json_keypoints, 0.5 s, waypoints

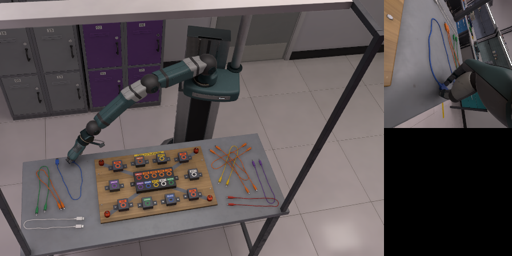R 517 -648 16, -15 -35 -93, 88 -48 4, 6, tips 15 32 124, 15 60 126, 7 45 66. Base. Camera 1733 -135 1846, -64 4 -77, -5 99 10
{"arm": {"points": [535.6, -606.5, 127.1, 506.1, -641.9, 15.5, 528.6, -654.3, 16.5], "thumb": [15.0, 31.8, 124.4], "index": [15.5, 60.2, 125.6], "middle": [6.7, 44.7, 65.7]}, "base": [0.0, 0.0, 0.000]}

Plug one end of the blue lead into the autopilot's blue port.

{"arm": {"points": [539.2, -581.7, 105.7, 515.0, -654.0, 12.4, 534.3, -659.1, 13.5], "thumb": [15.4, 36.9, 123.3], "index": [16.5, 54.2, 123.6], "middle": [6.6, 44.5, 65.4]}, "base": [-0.2, 0.0, 0.000]}
